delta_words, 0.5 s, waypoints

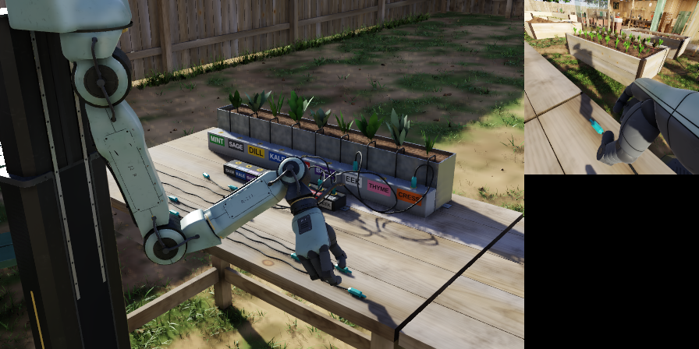R 158 716 1121, 49 86 -14, -27 0 -96, 26, tips 22 25 128, 22 88 131, 8 52 90, -13 49 79. Base. Camera 760, -1 38 92, 100 3 0

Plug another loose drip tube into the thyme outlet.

R right 2 down 4 tipaway 0 open 1t500499500i500500500m500500500r500500499 B500500500
